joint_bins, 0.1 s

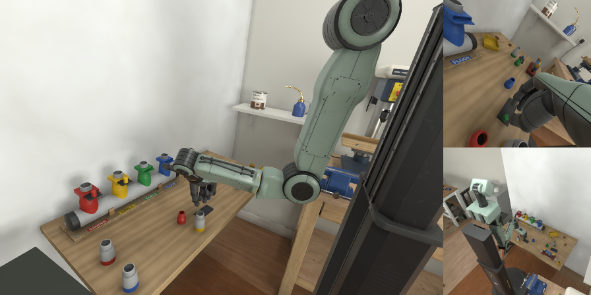R joints -14 -2 99 -36 -107 102, 444 -34 78, 0 0 -100, -10 -100 0, 16, tips 20 39 148, 31 74 150, 8 74 150, -14 48 80. Torso joints 799. Base. Camera 120 588 610, 35 -85 -38, -90 -41 10

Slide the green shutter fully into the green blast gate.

128 128 124 129 131 130 37 128 127 128 127 129 128 128 129 128 128 128 128 128 128 128 128
